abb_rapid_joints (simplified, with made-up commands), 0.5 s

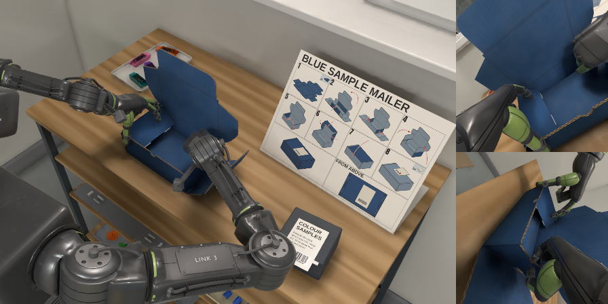R joints 69 43 -77 106 56 -49 -18, 540 -100 34, 49 -13 -86, 27 96 0, 0, tips 18 36 106, 20 50 107, 6 45 62, -10 43 56, -22 42 51. L joints 89 43 -96 115 46 -65 76, 513 98 72, 11 -9 -99, -98 16 -12, 96, tips 16 14 122, 24 -97 125, 9 -107 123, -10 -40 66, -21 -39 59. Torso joints 329. Base. Camera -162 -612 999, 57 37 -73, 54 -84 0
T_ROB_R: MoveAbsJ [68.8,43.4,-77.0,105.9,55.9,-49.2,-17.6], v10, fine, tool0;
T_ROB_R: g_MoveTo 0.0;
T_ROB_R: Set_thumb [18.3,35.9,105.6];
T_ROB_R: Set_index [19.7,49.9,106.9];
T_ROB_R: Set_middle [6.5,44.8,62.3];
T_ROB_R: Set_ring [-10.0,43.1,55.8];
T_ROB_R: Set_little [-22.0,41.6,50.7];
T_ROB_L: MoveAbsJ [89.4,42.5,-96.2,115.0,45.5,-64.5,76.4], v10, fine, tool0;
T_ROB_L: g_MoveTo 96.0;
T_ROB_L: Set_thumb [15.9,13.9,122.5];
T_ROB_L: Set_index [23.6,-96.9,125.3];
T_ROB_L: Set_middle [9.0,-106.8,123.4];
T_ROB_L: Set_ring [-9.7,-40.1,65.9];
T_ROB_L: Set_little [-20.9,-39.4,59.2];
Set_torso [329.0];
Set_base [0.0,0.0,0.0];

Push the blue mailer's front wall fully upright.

T_ROB_R: MoveAbsJ [68.2,43.3,-77.4,105.5,55.6,-49.0,-17.6], v20, fine, tool0;
T_ROB_R: Set_thumb [22.3,53.8,94.8];
T_ROB_R: Set_index [22.6,35.0,95.9];
T_ROB_R: Set_middle [6.4,44.8,62.3];
T_ROB_R: Set_ring [-10.1,43.3,55.7];
T_ROB_R: Set_little [-21.4,41.8,51.3];
T_ROB_L: MoveAbsJ [89.0,41.8,-96.5,113.8,47.0,-65.2,76.4], v20, fine, tool0;
T_ROB_L: g_MoveTo 84.6;
T_ROB_L: Set_thumb [14.8,11.9,123.2];
T_ROB_L: Set_index [23.5,-96.4,125.5];
T_ROB_L: Set_middle [6.1,-97.6,125.4];
T_ROB_L: Set_ring [-9.8,-40.1,66.3];
T_ROB_L: Set_little [-21.1,-39.4,58.7];
